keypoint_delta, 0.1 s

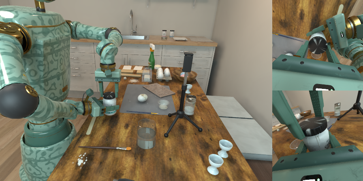R -106 417 749, 82 16 55, 55 1 -83, 61. L -121 357 741, 0 100 1, -100 0 6, 58. Camera 482, 1 41 91, 100 -2 0

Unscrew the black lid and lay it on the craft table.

R499499503506502492495500509 L500499499517499464485499530
